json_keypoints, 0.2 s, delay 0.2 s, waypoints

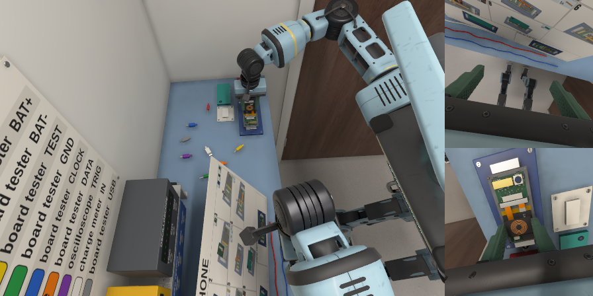R 477 -472 50, 0 0 -100, 100 -4 0, 41. L 461 77 217, 0 0 -100, 0 -100 0, 110. Base. Camera 555 204 796, 5 -55 -83, -99 5 -9
{"right": {"points": [476.0, -471.8, 170.5, 446.0, -471.1, 50.4, 507.0, -473.3, 50.6]}, "left": {"points": [460.5, 77.5, 336.7, 460.6, 12.4, 216.7, 460.6, 142.4, 216.7]}, "base": [0.0, 0.0, 0.000]}

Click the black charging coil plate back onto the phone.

{"right": {"points": [476.1, -471.7, 163.4, 451.5, -470.5, 43.2, 502.5, -473.2, 43.6]}, "left": {"points": [460.4, 77.3, 336.7, 460.5, 12.3, 216.7, 460.5, 142.3, 216.7]}, "base": [-0.3, -0.1, -0.001]}
